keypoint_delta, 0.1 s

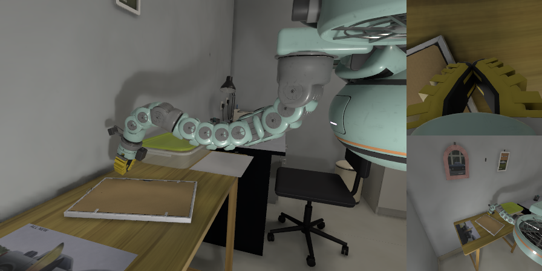R -267 284 778, -35 91 22, 30 -11 95, 0. Camera 327, 1 20 98, 100 -3 0

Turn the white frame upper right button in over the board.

R501507500499500500499500500
